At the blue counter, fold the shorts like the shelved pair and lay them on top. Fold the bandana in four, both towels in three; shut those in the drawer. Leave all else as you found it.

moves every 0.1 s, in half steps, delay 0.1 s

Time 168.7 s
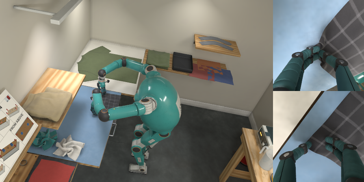C540 R464886681500600500560500420036t500473645i512526646m488526646e513830737 L460887611500600500580500560000t500509646i512496647m488497646e484819542

R500506500
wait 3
Rm500499501
Ri500500501
hold
Rt500500501
R500508500i500501500
Rt500504500i500496500m500495500
R500506500t500505500i500494500
Rt500506500m500494500
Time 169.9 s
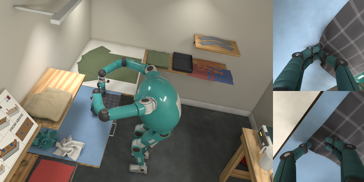C540 R464886681500600500560500420033t500474646i512524647m488524647e513830737 L460887611499600500580500560000t500509646i512496647m488497646e484819542

Rt500505500i500495500m500495500
Rt500505500i500494500m500494500
Rt500505500i500494500m500494500
Rt500505500i500494500m500494500
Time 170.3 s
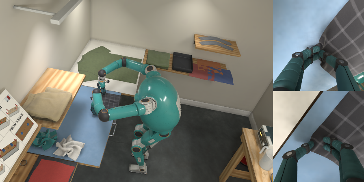C540 R464886681500600500560500420023t500480646i512519647m488520647e513830737 L460887611499600500580500560000t500509646i512496647m488497646e484819542

Rt500505500i500494500m500494500
R499506504500500500500t500505500i500493499m500493499
Rt500505500i500493499m500493499
Rt500505500i500496499m500493499
